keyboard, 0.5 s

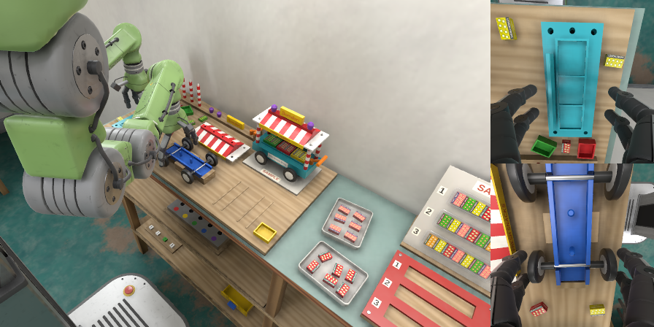R -195 679 771, 0 100 -1, -64 -1 -77, 124, tips 18 -70 147, 18 70 147, -18 70 147, -18 -70 146. L -337 659 957, 0 100 0, -77 0 64, 98, tips 18 57 147, 18 -57 147, -18 -57 147, -18 57 147. Base. Camera 732, 3 69 72, 100 -4 0

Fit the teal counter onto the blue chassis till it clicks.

R> d7 r38 w3 i1 x2 thumb 0 1 -1 index 0 -2 -1 middle 0 -3 0 ring 0 3 0 L> d1 f33 s1 q1 l1 x11 thumb 0 -6 -1 index 0 4 0 middle 0 4 0 ring 0 -4 0
